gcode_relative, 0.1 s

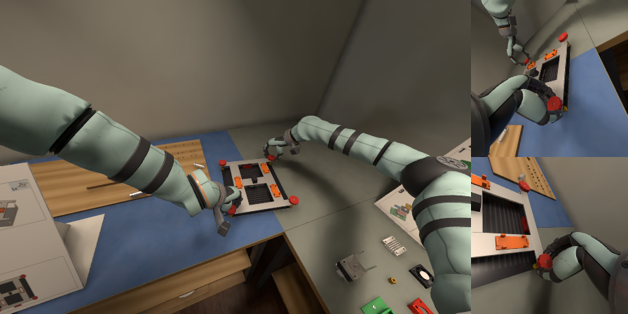R 641 -291 46, -1 -1 -100, 79 61 -2, 24, tips 12 21 104, 20 58 105, 5 58 105. L 437 -75 47, 0 0 -100, -62 78 0, 24, tips 13 -22 104, 20 -59 105, 6 -58 105. Base. Head -12 30. Camera 192 -21 482, 72 -18 -67, -20 -98 4

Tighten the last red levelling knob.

T1 G91 G1 X0.0 Y0.0 Z0.0 A0.0 B-0.2 C-11.1 S9.5
T2 G91 G1 X0.4 Y-0.9 Z-0.2 A-0.3 B-0.1 C-11.4 S9.5
